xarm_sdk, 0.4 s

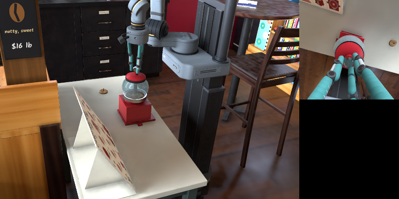R 360 97 272, 0 0 -100, 86 -52 0, 30. Camera 845 1410 920, -34 -79 -50, -93 36 6
arm.set_servo_cartesian([360.2, 96.8, 272.0, 179.9, -0.1, 58.8])
arm.set_gripper_position(198)

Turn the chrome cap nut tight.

arm.set_servo_cartesian([361.0, 97.4, 273.9, 180.4, -0.1, 31.8])
arm.set_gripper_position(133)
